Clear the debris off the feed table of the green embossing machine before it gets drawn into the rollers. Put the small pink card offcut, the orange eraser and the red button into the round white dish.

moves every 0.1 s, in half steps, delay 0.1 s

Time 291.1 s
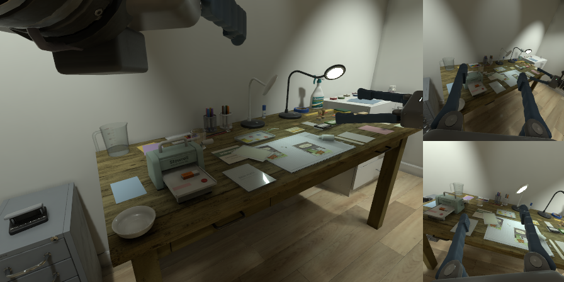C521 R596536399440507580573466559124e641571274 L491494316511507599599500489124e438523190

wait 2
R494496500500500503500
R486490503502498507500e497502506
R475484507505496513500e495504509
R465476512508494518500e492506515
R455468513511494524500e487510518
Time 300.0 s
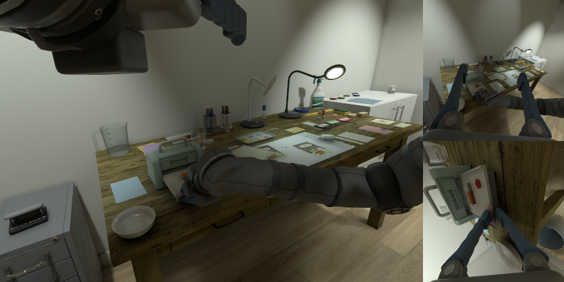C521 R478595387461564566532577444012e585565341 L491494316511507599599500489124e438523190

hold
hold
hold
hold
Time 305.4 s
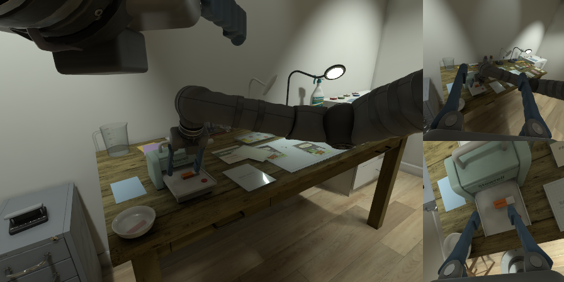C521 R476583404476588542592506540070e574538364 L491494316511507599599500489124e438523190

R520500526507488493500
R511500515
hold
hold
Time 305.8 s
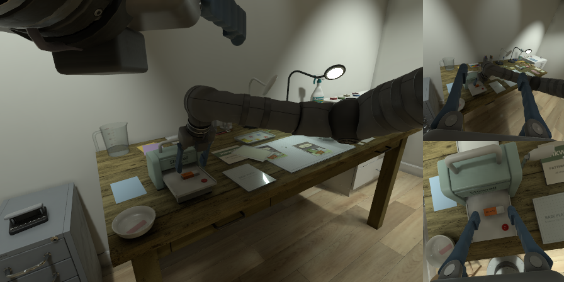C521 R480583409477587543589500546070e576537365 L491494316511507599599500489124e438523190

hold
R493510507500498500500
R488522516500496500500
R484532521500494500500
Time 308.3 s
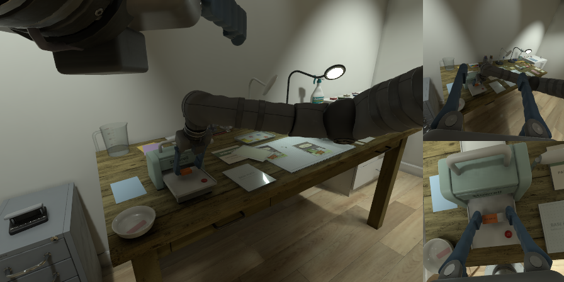C521 R474585408475587542586500551061e571537364 L491494316511507599599500489124e438523190

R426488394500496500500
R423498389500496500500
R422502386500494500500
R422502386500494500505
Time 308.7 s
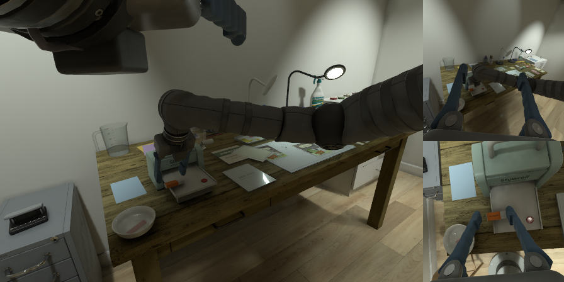C521 R463583393474587542585500552062e564538360 L491494316511507599599500489124e438523190

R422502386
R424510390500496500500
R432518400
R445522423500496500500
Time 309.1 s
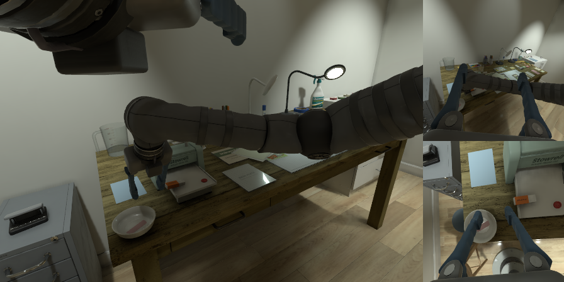C521 R451584375473587541584500555057e552539352 L491494316511507599599500489124e438523190

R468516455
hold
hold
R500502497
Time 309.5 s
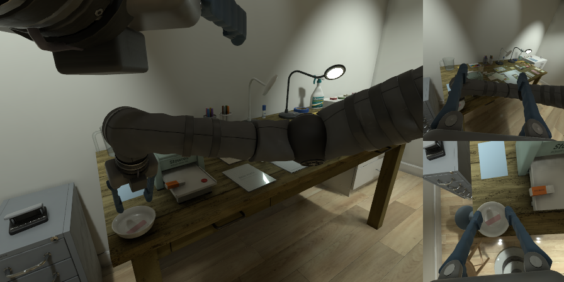C521 R445586367473587541583500556057e546540346 L491494316511507599599500489124e438523190

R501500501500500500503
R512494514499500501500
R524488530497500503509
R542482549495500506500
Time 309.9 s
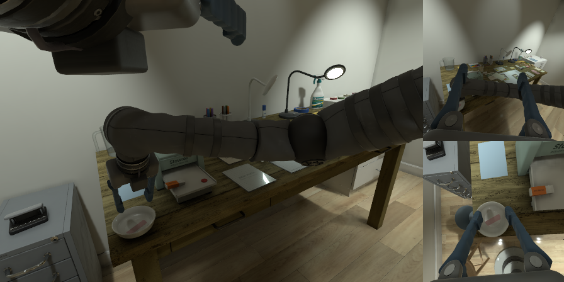C521 R447586369472587540583501556059e548540348 L491494316511507599599500489124e438523190

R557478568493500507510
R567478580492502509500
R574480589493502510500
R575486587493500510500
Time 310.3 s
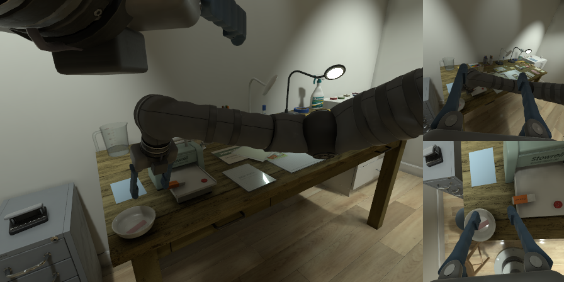C521 R457582381468587537583507555069e560540356 L491494316511507599599500489124e438523190

R572492582492500509500
R558496567493500507500
R543500550495500506500
R525500529
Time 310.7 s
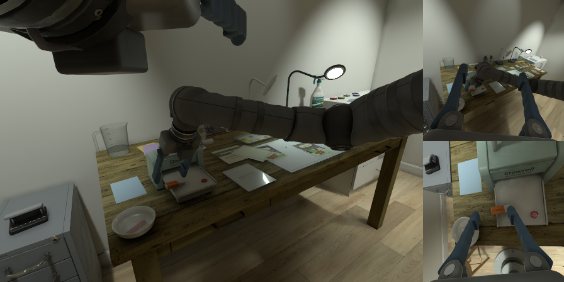C521 R467582392464587534583513555069e572539362 L491494316511507599599500489124e438523190

hold
hold
hold
hold
R496512507
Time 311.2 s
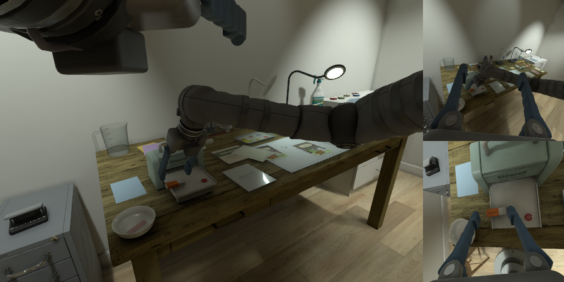C521 R469581394463587533583514555069e574539363 L491494316511507599599500489124e438523190

R492524515
R491536519
R491538516
R492536512
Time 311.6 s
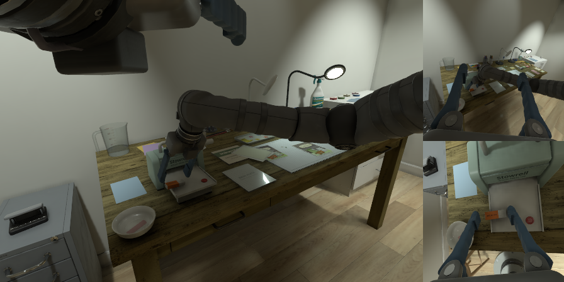C521 R467585396464587533583514555069e573540362 L491494316511507599599500489124e438523190

R493530507
hold
R497510500
hold
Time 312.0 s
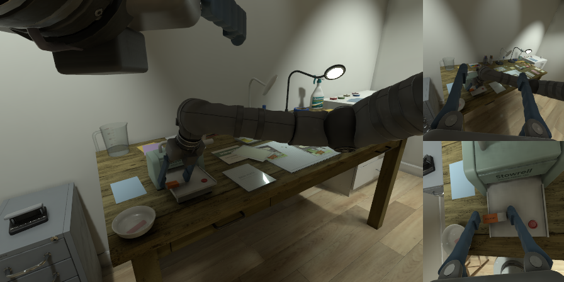C521 R466590397463587533583514555069e572541361 L491494316511507599599500489124e438523190

R500502500500500500487
hold
hold
hold
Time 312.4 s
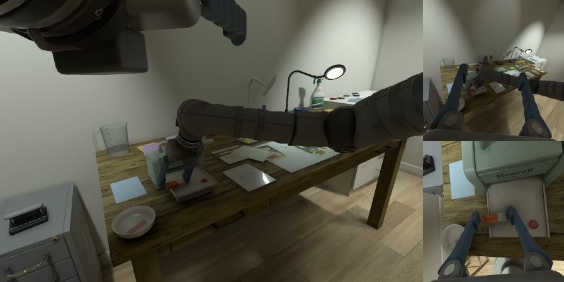C521 R466590397463587533583514555061e572541361 L491494316511507599599500489124e438523190

hold
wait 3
R497478494501500499500
R489458485503500497500
R468454455505500494500
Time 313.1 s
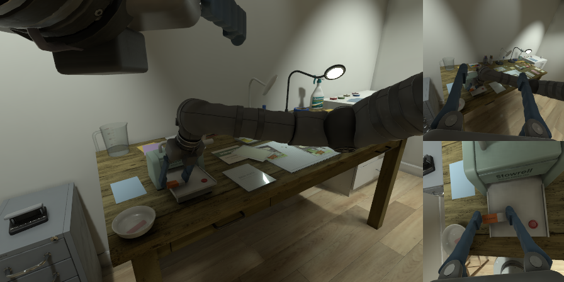C521 R466589397464587534583513555061e572541361 L491494316511507599599500489124e438523190

R447466422505500491500
R429484397507500490500
R421494385508500488500
R422506386509500490500
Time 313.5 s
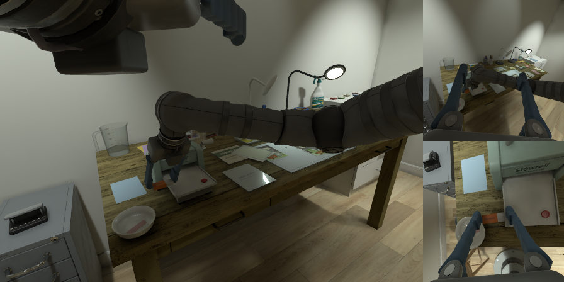C521 R456583383468587537583507555061e559539356 L491494316511507599599500489124e438523190

R427516393508500491500
R441524414507498493500
R456526438
R474520463
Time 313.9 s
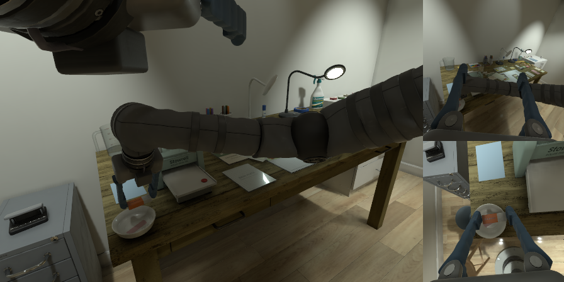C521 R446587367473587540583501556061e546540347 L491494316511507599599500489124e438523190

hold
R495502493500500500500
hold
R500500500
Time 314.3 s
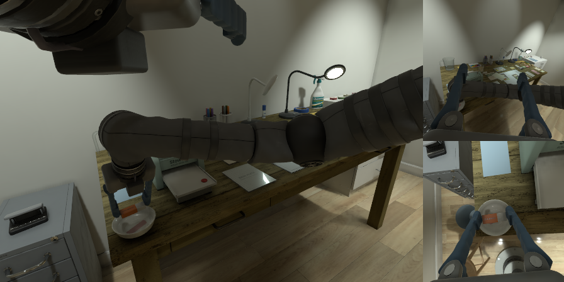C521 R444588365473587540583500556061e545540345 L491494316511507599599500489124e438523190

hold
R500512500
R499532499
R499548499500500500510
R499552499500500500505
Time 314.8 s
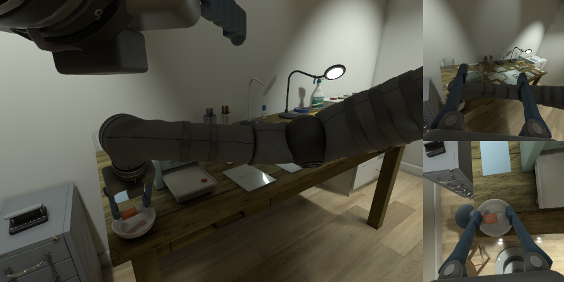C521 R444591365473587540583500556061e545540345 L491494316511507599599500489124e438523190

R500540500
R500524500
hold
R500508500
